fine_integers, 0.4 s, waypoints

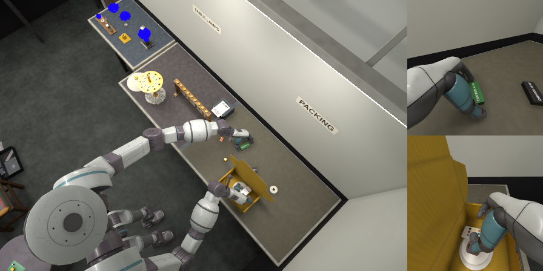R 738 -133 69, 58 11 -81, 20 -98 1, 30, tips 24 23 133, 24 94 135, 8 54 92. L 908 149 21, 1 -52 -86, -100 0 -1, 64, tips 22 -1 154, 21 -115 155, 9 -55 93. Base. Camera 427 -227 1711, 14 32 -94, 89 -46 -2
73763,-13331,6885,-29245,-3012,-9491,3008,2433,2333,13331,2425,9353,13517,849,5410,9188,90814,14880,2051,19129,-19263,5464,6392,2172,-51,15352,2097,-11497,15503,857,-5469,9302,0,0,0

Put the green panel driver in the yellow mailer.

71510,-13818,14476,-29251,-3010,-9426,2951,2500,2279,13389,2412,9313,13510,850,5434,9263,90765,14915,1868,19159,-19261,5469,6419,2030,-72,15258,2089,-11513,15500,776,-5462,9298,1,12,0
